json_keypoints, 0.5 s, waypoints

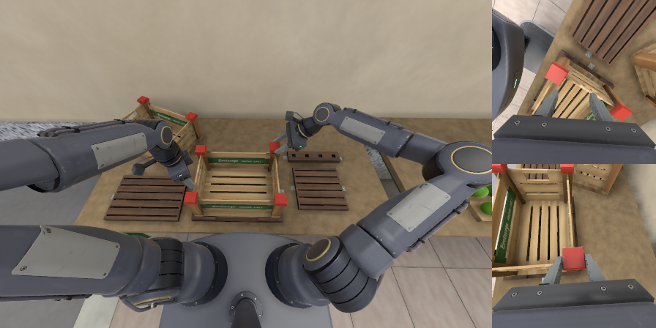R 501 -124 199, 10 57 -82, 99 -1 11, 42. L 334 203 228, 5 -9 -99, 88 47 0, 60. Base. Camera 43 0 748, 56 1 -83, 1 -100 0
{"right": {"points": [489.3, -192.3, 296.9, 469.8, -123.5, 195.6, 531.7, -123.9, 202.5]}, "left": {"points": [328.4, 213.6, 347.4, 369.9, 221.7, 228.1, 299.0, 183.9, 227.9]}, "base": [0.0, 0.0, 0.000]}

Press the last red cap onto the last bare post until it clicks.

{"right": {"points": [488.8, -191.6, 293.1, 474.5, -123.0, 192.5, 525.2, -123.2, 198.1]}, "left": {"points": [328.6, 213.6, 347.2, 370.1, 221.7, 228.0, 299.3, 184.0, 227.8]}, "base": [0.0, -0.1, 0.000]}
